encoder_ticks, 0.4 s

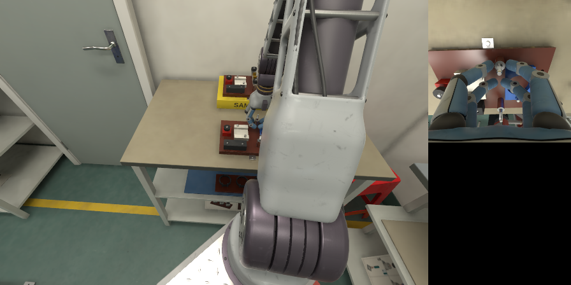R joints 47 29 121 0 29 85, 613 -344 48, 1 -1 -100, -68 -73 0, 20, tips 18 -17 147, 18 19 147, -18 9 144, -18 -11 145. Torso joints 373. Base. Camera 287 141 543, 52 -42 -74, -63 -78 0
2587,2379,3421,2051,2384,3019,20,18,-17,147,18,19,147,-18,9,144,-18,-11,145,373,0,0,2048

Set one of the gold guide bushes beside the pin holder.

2589,2332,3410,2051,2441,3017,23,18,-20,147,18,20,147,-18,18,146,-18,-19,147,373,0,0,2048
